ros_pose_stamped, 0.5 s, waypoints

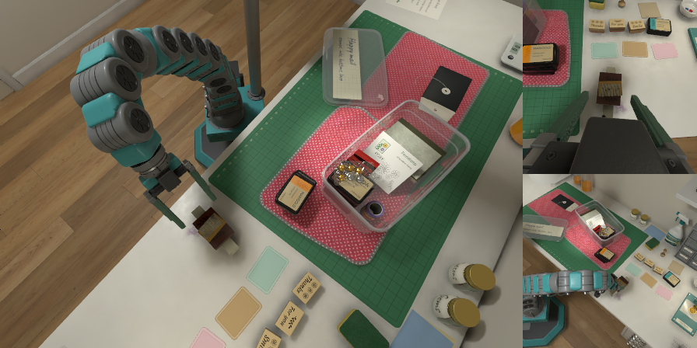R 627 -44 882, 44 34 -83, 61 -79 0, 80. Camera 801 97 1459, -39 3 -92, 12 99 -2
pose: {position: {x: 0.6271, y: -0.0439, z: 0.8825}, orientation: {x: -0.905, y: -0.311, z: -0.274, w: 0.093}}
gripper: {position: 0.0796}

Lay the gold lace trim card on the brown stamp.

pose: {position: {x: 0.6050, y: -0.0608, z: 0.8999}, orientation: {x: -0.904, y: -0.310, z: -0.277, w: 0.096}}
